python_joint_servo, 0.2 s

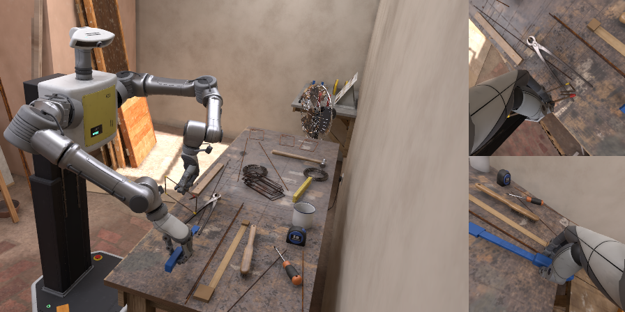R joints 90 78 -115 85 -83 26 -153, 681 -417 97, -5 7 -100, 100 -1 -5, 19, tips 16 34 133, 25 68 137, 6 70 138, -11 72 131. L joints 94 29 -90 82 -73 72 -32, 555 -112 135, -18 -66 -73, -5 -74 67, 0, tips 18 -48 134, 25 -56 136, 6 -52 135, -12 -56 131. Torso joints 782. Base. Camera 1069 -1297 865, -24 88 -41, 95 30 9
right.servo_j([1.574, 1.363, -1.999, 1.483, -1.451, 0.459, -2.667])
right.gripper.move(0.019)
right.move_thumb(0.016, 0.034, 0.133)
right.move_index(0.025, 0.068, 0.137)
right.move_middle(0.006, 0.070, 0.138)
right.move_ring(-0.011, 0.072, 0.131)
left.servo_j([1.636, 0.503, -1.577, 1.429, -1.274, 1.259, -0.550])
left.gripper.move(0.000)
left.move_thumb(0.018, -0.048, 0.134)
left.move_index(0.025, -0.056, 0.136)
left.move_middle(0.006, -0.052, 0.135)
left.move_ring(-0.012, -0.056, 0.131)
torso.move(0.782)
base.move(0.000, 0.000, 0.000)

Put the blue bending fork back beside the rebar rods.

right.servo_j([1.576, 1.364, -1.998, 1.484, -1.451, 0.462, -2.665])
right.gripper.move(0.003)
right.move_thumb(0.023, 0.056, 0.125)
right.move_index(0.023, 0.054, 0.132)
right.move_middle(0.006, 0.061, 0.135)
right.move_ring(-0.011, 0.070, 0.130)
left.servo_j([1.634, 0.508, -1.577, 1.430, -1.274, 1.260, -0.554])
left.move_thumb(0.019, -0.055, 0.131)
left.move_index(0.024, -0.049, 0.134)
left.move_middle(0.006, -0.049, 0.134)
left.move_ring(-0.012, -0.054, 0.130)
